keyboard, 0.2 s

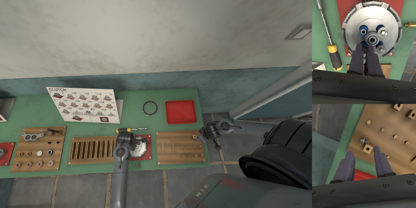R 298 940 133, 0 100 0, -77 -1 -64, 40. L -148 925 93, 0 100 0, -15 0 -99, 10. Base. Head -39 69. Camera 1802, 0 93 36, 100 0 0

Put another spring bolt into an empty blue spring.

L> e20 x10
